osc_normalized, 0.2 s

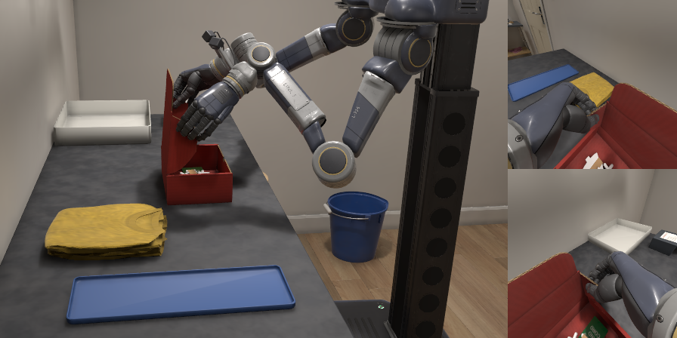R 592 -53 971, 55 37 -75, 56 -83 1, 0, tips 15 41 123, 20 55 125, 3 53 124, -12 51 121, -27 51 109. L 566 176 971, 61 -24 -75, -38 -93 -1, 0, tips 15 -41 123, 20 -54 125, 4 -53 125, -12 -51 121, -28 -51 109. Base. Camera 550 1546 1355, -10 -94 -33, -99 10 3

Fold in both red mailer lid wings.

[-0.111, 0.021, -0.055, 0.000, -0.052, -0.142, 1.00, -0.004, -0.009, 0.010, 0.006, 0.006, 0.007, 0.000, 0.000, 0.000, 0.000, 0.000, 0.000, 0.000, 0.000, 0.000, -0.097, -0.051, -0.055, 0.002, -0.068, 0.127, 1.00, 0.000, 0.000, 0.000, 0.000, 0.000, 0.000, 0.000, 0.000, 0.000, 0.000, 0.000, 0.000, 0.000, 0.000, 0.000, 0.000, 0.000, 0.000]
